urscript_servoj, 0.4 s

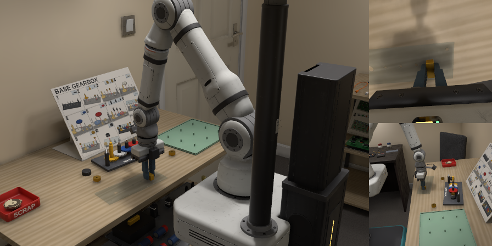R joints 4 35 130 -1 14 6, 448 -25 781, 0 0 -100, -15 -99 0, 15. Torso joints 480. Base. Camera -466 941 1511, 57 -73 -37, -79 -61 0
servoj([0.0612, 0.6184, 2.2755, -0.0182, 0.2522, 0.1087])
rq_move(220)
set_torso([0.480])
set_base([0.000, 0.000, 0.0000])

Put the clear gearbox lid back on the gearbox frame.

servoj([0.0756, 0.5075, 2.2642, -0.0092, 0.3732, 0.0853])
rq_move(255)
